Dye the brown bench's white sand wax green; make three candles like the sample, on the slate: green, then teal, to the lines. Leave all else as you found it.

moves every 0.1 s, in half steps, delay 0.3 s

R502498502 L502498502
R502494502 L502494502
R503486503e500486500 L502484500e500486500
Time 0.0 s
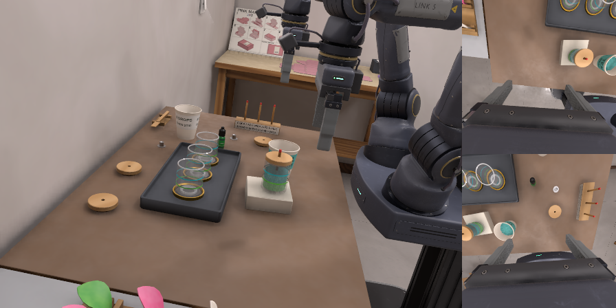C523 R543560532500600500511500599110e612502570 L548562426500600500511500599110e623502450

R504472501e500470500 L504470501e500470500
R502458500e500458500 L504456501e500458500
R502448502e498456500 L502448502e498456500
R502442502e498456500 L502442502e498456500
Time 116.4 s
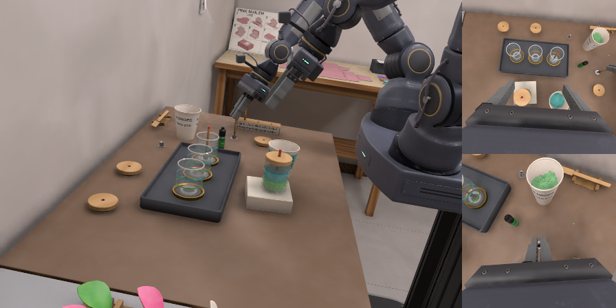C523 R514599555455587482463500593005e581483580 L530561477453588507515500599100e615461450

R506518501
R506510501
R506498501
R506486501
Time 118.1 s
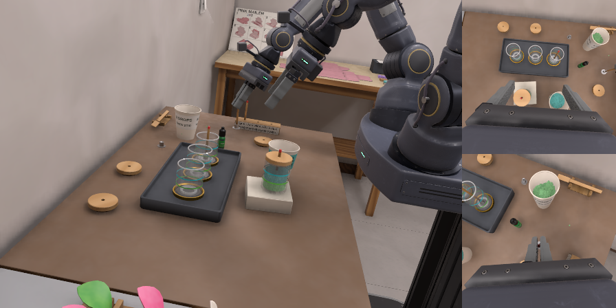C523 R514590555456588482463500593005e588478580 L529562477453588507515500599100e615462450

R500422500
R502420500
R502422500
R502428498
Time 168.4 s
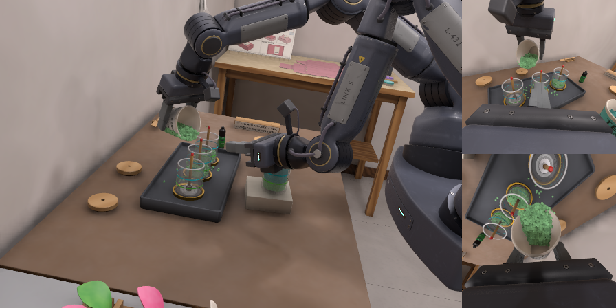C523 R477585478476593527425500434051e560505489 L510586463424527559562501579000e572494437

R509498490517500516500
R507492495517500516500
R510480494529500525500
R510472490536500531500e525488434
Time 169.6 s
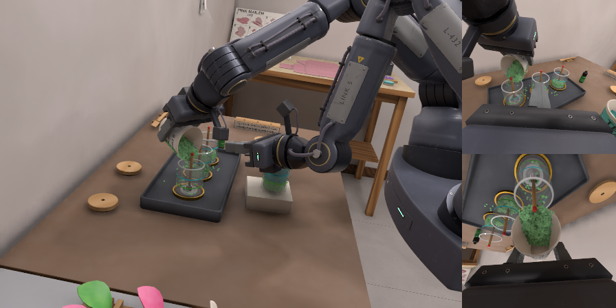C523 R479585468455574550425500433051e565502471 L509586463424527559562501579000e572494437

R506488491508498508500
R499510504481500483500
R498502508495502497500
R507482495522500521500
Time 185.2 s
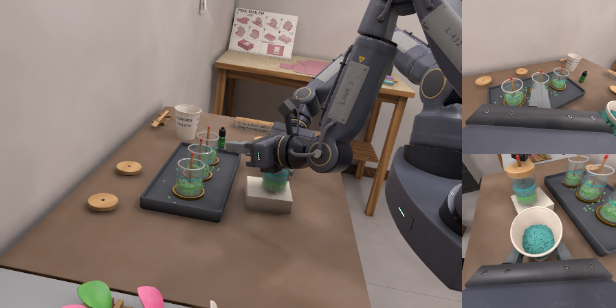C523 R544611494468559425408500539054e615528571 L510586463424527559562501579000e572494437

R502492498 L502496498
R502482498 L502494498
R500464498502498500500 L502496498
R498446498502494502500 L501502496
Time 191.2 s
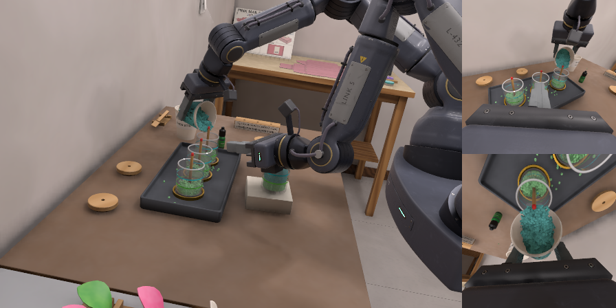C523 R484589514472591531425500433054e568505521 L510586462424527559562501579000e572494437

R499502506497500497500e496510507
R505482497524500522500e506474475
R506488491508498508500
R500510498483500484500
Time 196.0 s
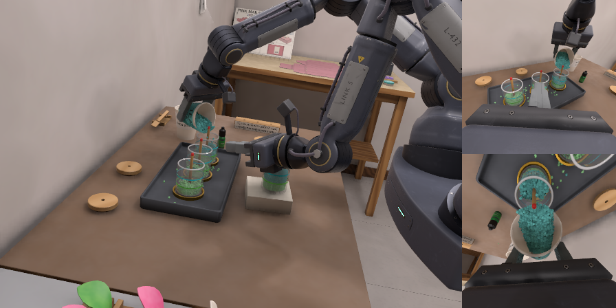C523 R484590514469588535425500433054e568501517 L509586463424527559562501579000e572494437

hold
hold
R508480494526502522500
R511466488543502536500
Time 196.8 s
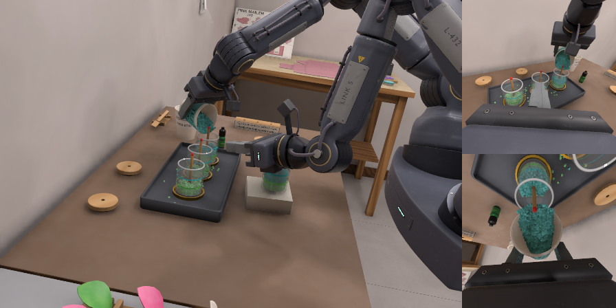C523 R485586513457577548425500433054e569496510 L510586463424527559562501579000e572494437

R503496495500500500500
hold
hold
hold
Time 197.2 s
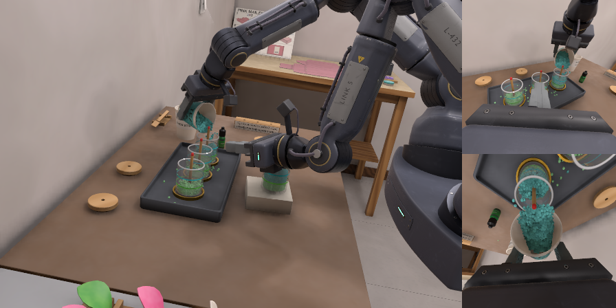C523 R484588514465585539426500433054e569499514 L510586463424527559562501579000e572494437

R502498498
hold
R502498498498500500500
R502500500493500494500
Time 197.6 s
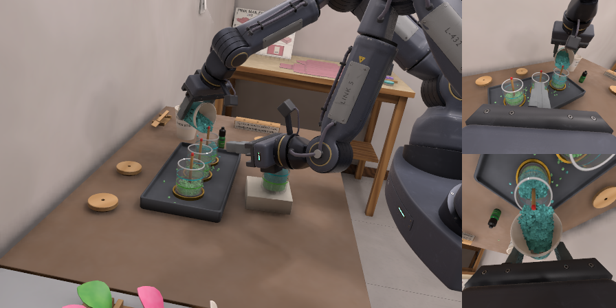C523 R484588513465585539425500433054e569498514 L510586463424527559562501579000e572494437

R497500503488500489500
R493492505483500486500
R488482497483500486500
R485478476488500489500
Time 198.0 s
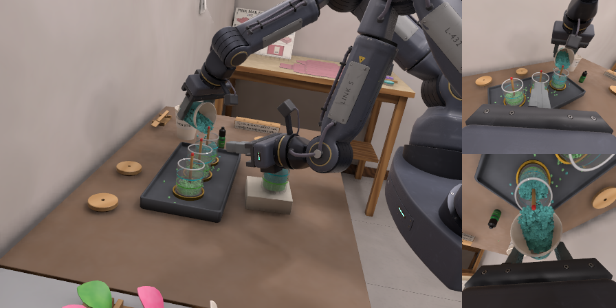C523 R484588514467587536425500433054e568500516 L510586463424527559562501579000e572494437

R485480449493500494500
R489488424
R493498414
R498512420503500503500
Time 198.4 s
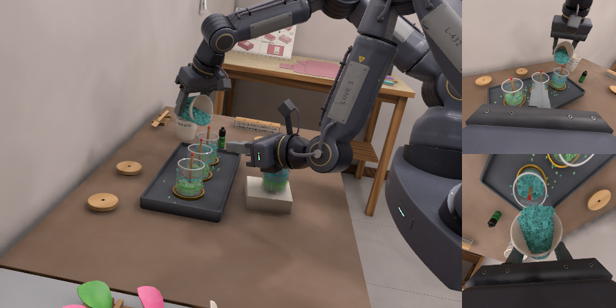C523 R481585511476593527425500433054e566504516 L510586463424527559562501579000e572494437

R505518442507500506500e487510468
R510518463510498510500e493500476
R513514480513498513500
R508502492513500513500
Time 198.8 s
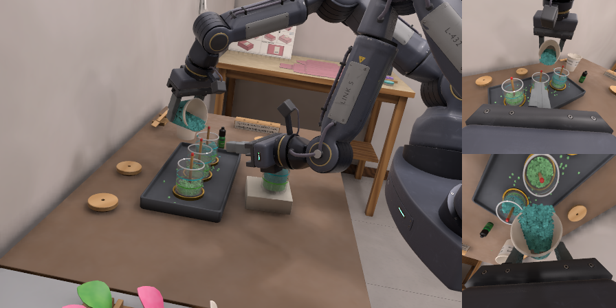C523 R480586495475593528425500434054e562505507 L510586463424527559562501579000e572494437

R506492493517500514500
R508476492531500527500
R510474492531500527500
R502496498500500500500
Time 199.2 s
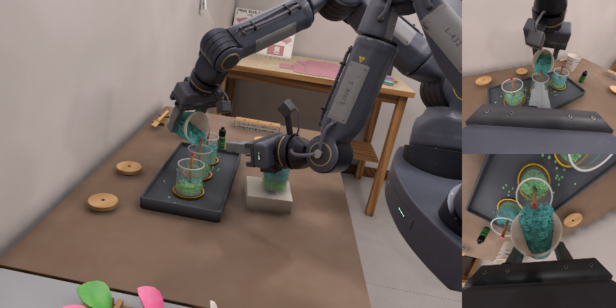C523 R481589491468588535426499433054e563503503 L510586463424527559562501579000e572494437

R496516507478502479500
R499504506495502497500
R505486495513500513500
R504496493497498497500
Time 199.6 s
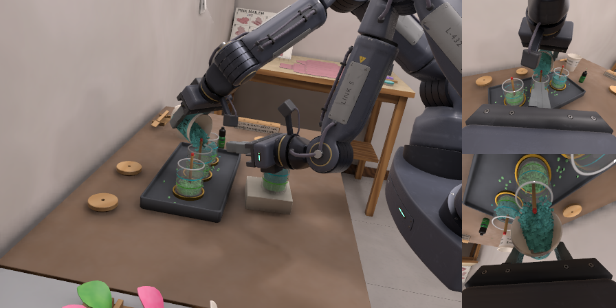C523 R482587490460581544426500433054e564501499 L510586462424527559562501579000e572494437

R499514504480500481500
R501500506502500500500
R505482495520500519500
R504494493500498502500
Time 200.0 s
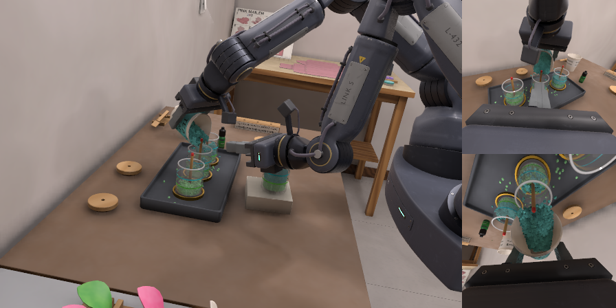C523 R482587490462583542426500433054e564501500 L510586462424527559562501579000e572494437

R499512504481500483500
R501500504502500500500
R506484493520500519500
R504494493500500502500
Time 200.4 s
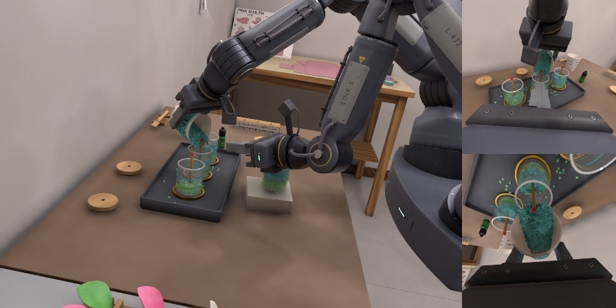C523 R482587491462582542426500433054e564501500 L510586462424527559562501579000e572494437

R497510503481500483500
R499498504502500502500
R508484494522500519500
R506494493502500500500
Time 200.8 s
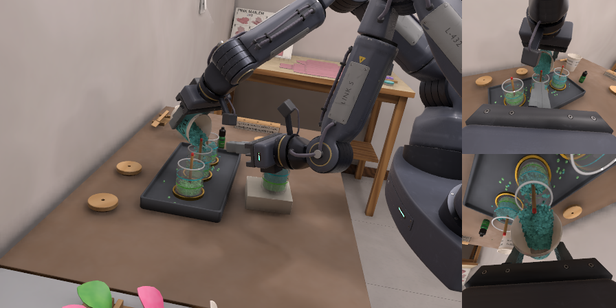C523 R482587490461582543425500433054e564500499 L510586462424527559562501579000e572494437

R497510503481500483500
R499500506500500502500
R508484494520500519500
R504494493502498500500
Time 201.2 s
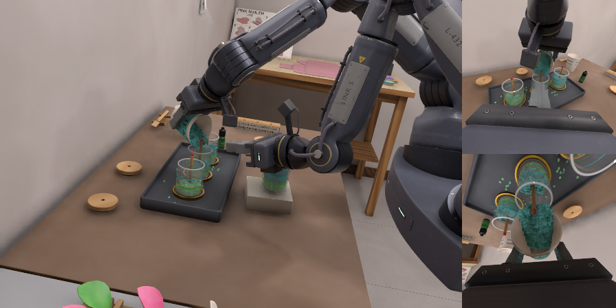C523 R482586490459579546426500433054e565498495 L510586462424527559562501579000e572494437

R497514505476500478500
hold
hold
hold
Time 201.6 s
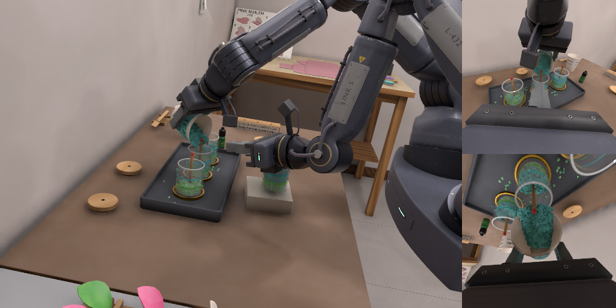C523 R482587490461581544426500433054e564500498 L510586462424527559562501579000e572494437

hold
hold
hold
hold
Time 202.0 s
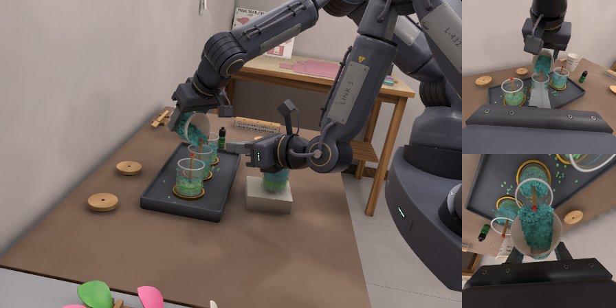C523 R481588491465585539426500433054e564501499 L510586462424527559562501579000e572494437

hold
R508480494524500522500e506484463
R511468488539500536500
R507486489513498513500
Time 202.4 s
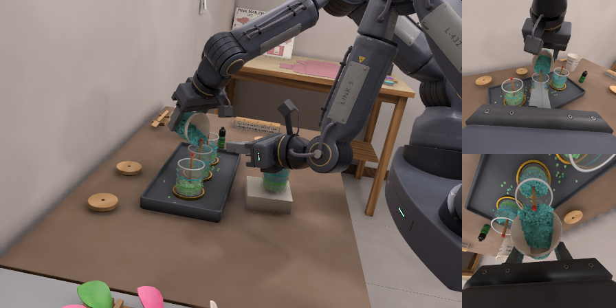C523 R481588491465585539426500433054e564501499 L510586463424527559562501579000e572494437

R497514505480500481500
R498506510492500492500
R505486497515500514500
R506492491503500503500
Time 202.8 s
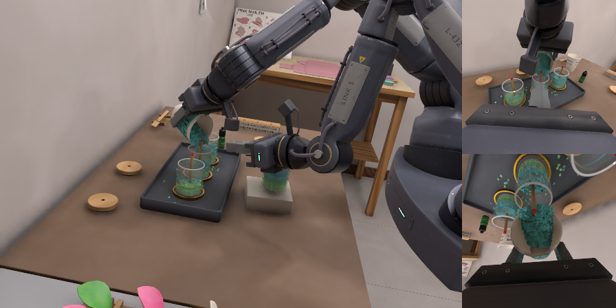C523 R483585489454574550426500433054e565497492 L510586462424527559562501579000e572494437

R498512502480500481500
R499504506495500497500
R507484495522500521500
R506490491508500508500
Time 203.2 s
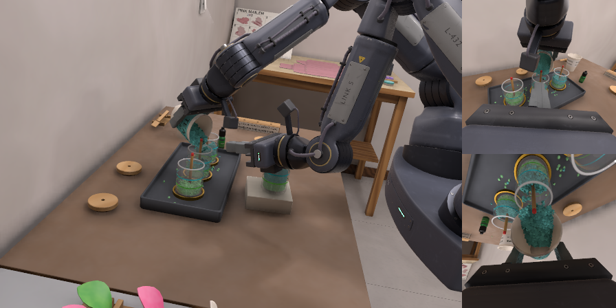C523 R482586490458578547425500433054e565499496 L510586462424527559562501579000e572494437

R497512503478500481500
R493516513474500478500
R499506504492500492500
hold
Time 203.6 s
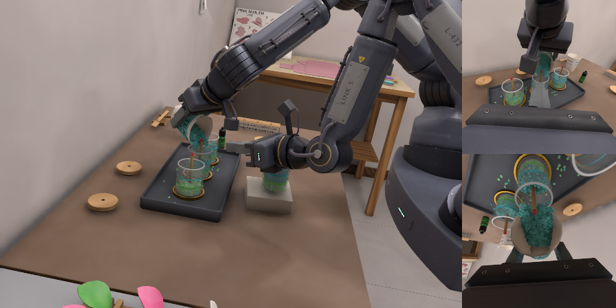C523 R482586490457577548425500433054e565499495 L510586462424527559562501579000e572494437

R503496497502500502500
hold
hold
hold
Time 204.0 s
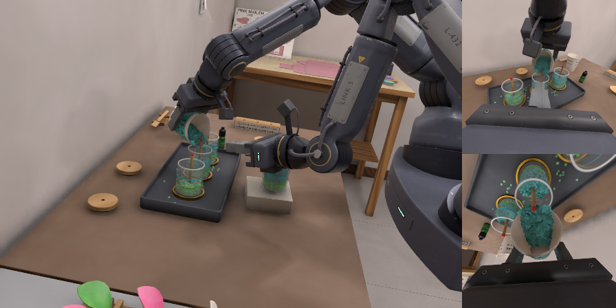C523 R481588491463583542425500433054e564500497 L510586463424527559562501579000e572494437

hold
R510482494522500519500
R513472489538500533500
R506488491510498509500
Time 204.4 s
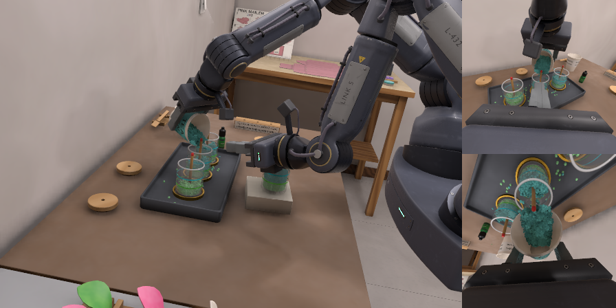C523 R481587491462583542425500433054e564499497 L510586463424527559562501579000e572494437

R495514505478500481500
R496504509489500493500
R505488495515500516500
R506494491503500503500
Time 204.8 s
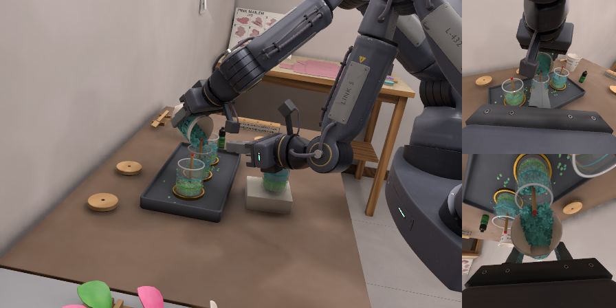C523 R482585490456574550426500433054e565498493 L510586462424527559562501579000e572494437

R497514503476500478500
R493516513476500478500
R499504504
R503496495500500500500
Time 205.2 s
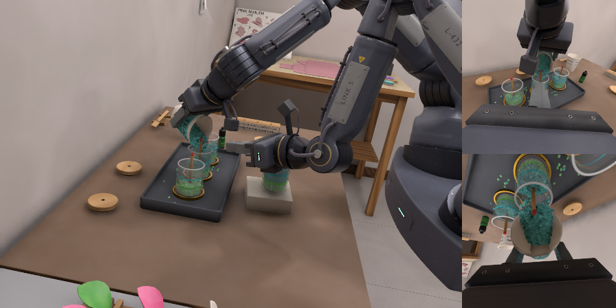C523 R482586490457577548425500433054e565498494 L510586462424527559562501579000e572494437

R503494497502500502500
hold
hold
hold
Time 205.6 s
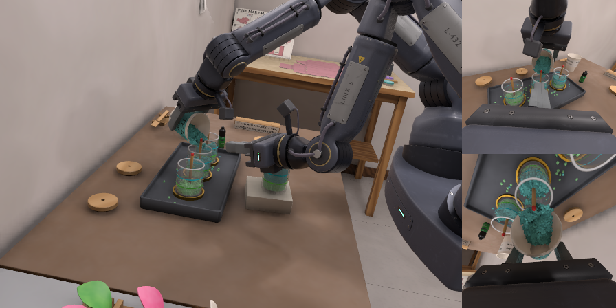C523 R481587491462583542425500433054e564499496 L510586462424527559562501579000e572494437

hold
R502502500495500495500
R500504502488500489500
R494502507479500483500
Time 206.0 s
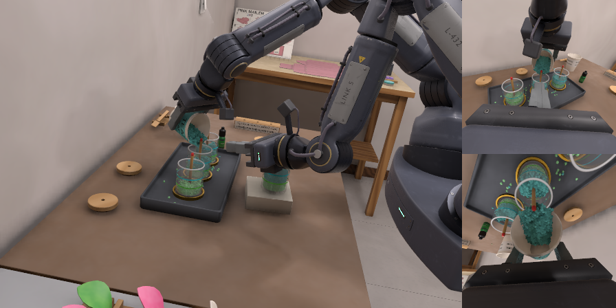C523 R481587491462582542426500433054e564499496 L510586463424527559562501579000e572494437

R490492506476500480500
R487482493481500483500
R485478468490500490500
R486484437495500495500
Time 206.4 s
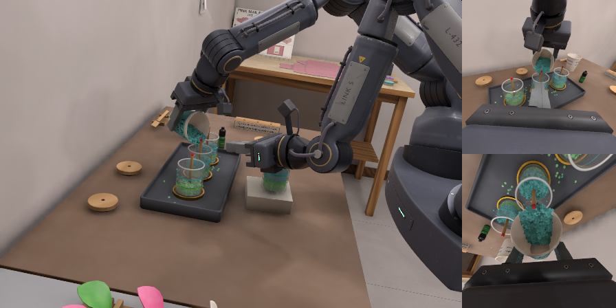C523 R480588492470589533425500433054e563503502 L510586463424527559562501579000e572494437

R488494417
R494506417502500502500
R501514431505500505500
R509518453510500510500
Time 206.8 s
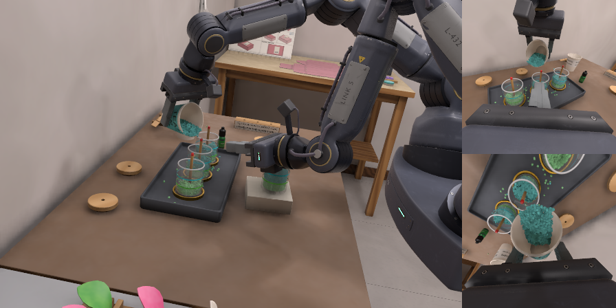C523 R477585483476594526425500433054e560508496 L510586463424527559562501579000e572494437

R513516470515498514500
R511500486520500519500e509486471
R508488492524500522500
R507486495520500519500
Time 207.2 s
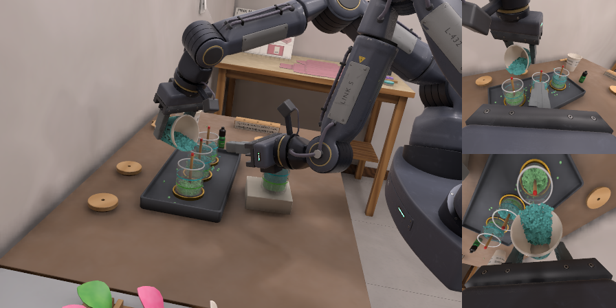C523 R477588471473592530425500433054e559509488 L510586463424527559562501579000e572494437

R507488497517500516500
R510480494527500525500
R511474488536500531500
R505492495509500506500
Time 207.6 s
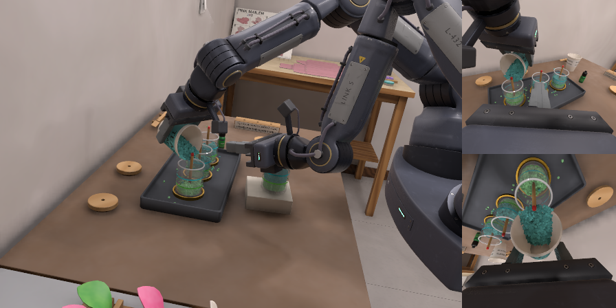C523 R479587469460580544426500433054e562504480 L510586462424527559562501579000e572494437

R496514507478500481500
R496504509490500491500
R505486495515500516500
R506494491503500503500
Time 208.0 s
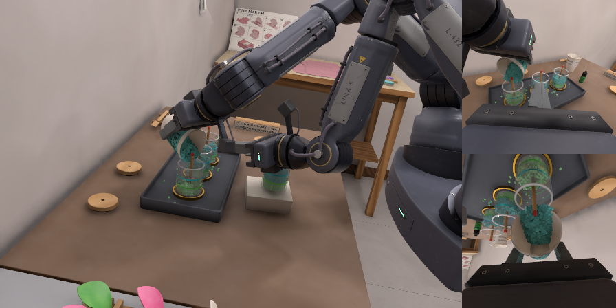C523 R479584467453571553426500433054e563504477 L510586462424527559562501579000e572494437

R499512506480500481500
R498502508497500497500
R508484494522500521500
R507490489508500508500
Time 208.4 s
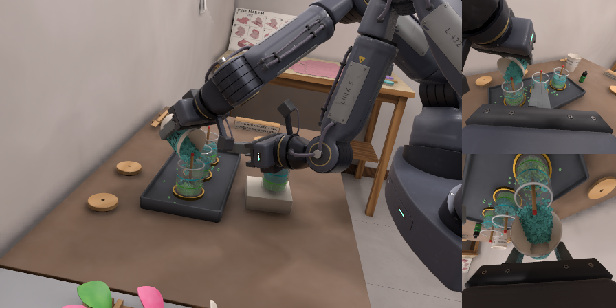C523 R480584467452570553426500433054e564503474 L510586462424527559562501579000e572494437

R497510503481500483500
R498502508497500497500
R509482496524500522500
R509490490508498508500
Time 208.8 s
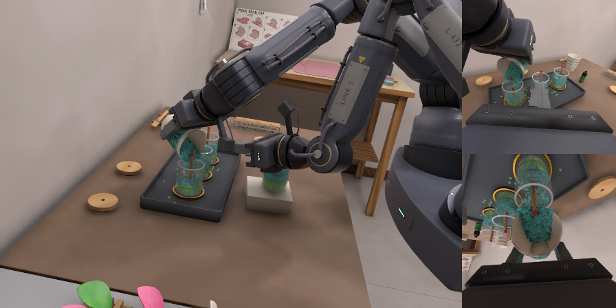C523 R479584467453571552425500433054e563503476 L510586462424527559562501579000e572494437

R497508503481500483500
R498502508497502497500
R508484494524500522500
R507490489508498508500
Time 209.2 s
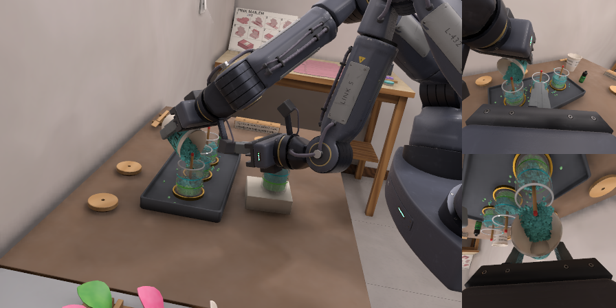C523 R480584467452570553426500433054e563503475 L510586462424527559562501579000e572494437

R497508503483500484500
R498500508497500497500
R510484492524500522500e512502458
R508490492508500508500
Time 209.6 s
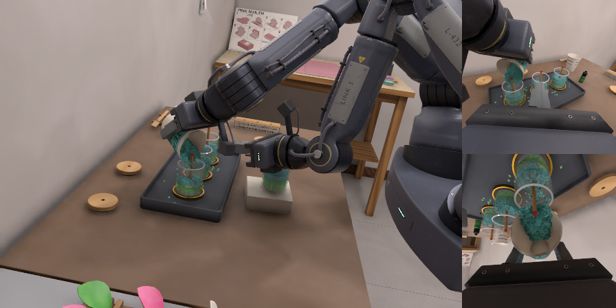C523 R480584467451568555426500433054e564503474 L510586462424527559562501579000e572494437

R497510505479500483500
R490510516476500480500
hold
R503496497500500500500
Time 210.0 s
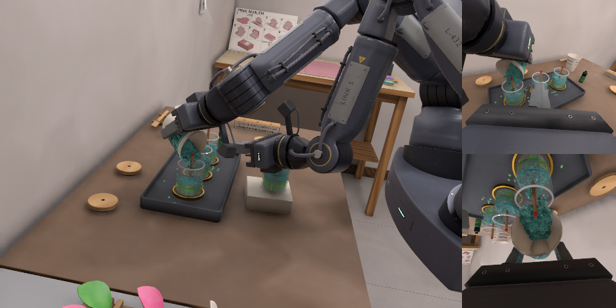C523 R480583467450566556425500433054e564503474 L510586462424527559562501579000e572494437

R503496497502500502500
hold
hold
hold
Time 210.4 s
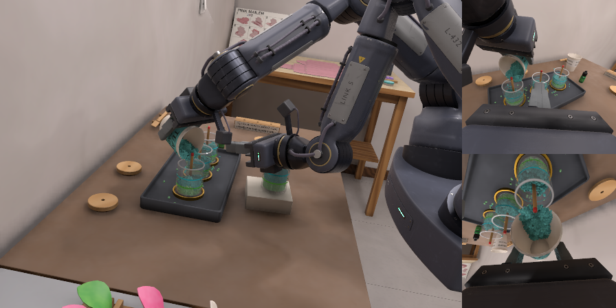C523 R479585468454573551425500433054e563503475 L510586462424527559562501579000e572494437

hold
hold
Re494506509
Re490510518
